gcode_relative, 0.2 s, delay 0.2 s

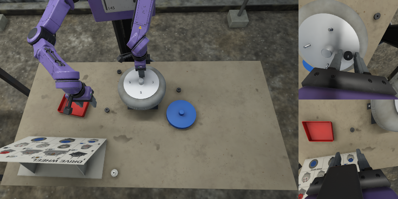R 608 -198 204, 0 0 -100, 13 99 0, 50. L 440 58 165, 0 0 -100, -100 6 0, 38. Base. Camera 968 68 957, -42 1 -91, 11 99 -3

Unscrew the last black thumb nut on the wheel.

T2 G91 G1 X-0.8 Y-0.2 Z-0.8 A0.0 B0.1 C-22.5 S40.6
